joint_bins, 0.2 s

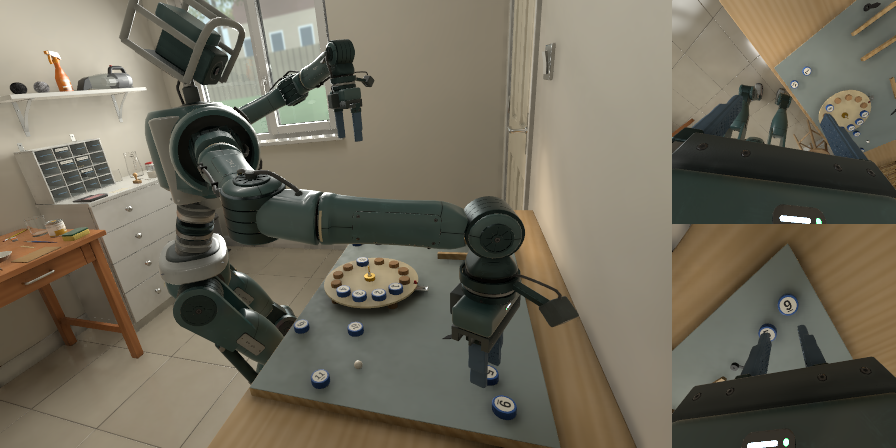R joints 6 81 -8 57 -96 84 32, 318 -707 69, 0 0 -100, -89 -45 0, 38. L joints 109 0 -81 77 -73 102 -99, 409 -77 325, 0 0 -100, 0 -100 0, 110. Torso joints 386. Base. Camera 30 -1015 453, 29 89 -36, 93 -35 -13

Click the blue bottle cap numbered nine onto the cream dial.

170 108 125 96 92 142 110 89 129 127 128 127 128 128 128 255 127 128 128 128
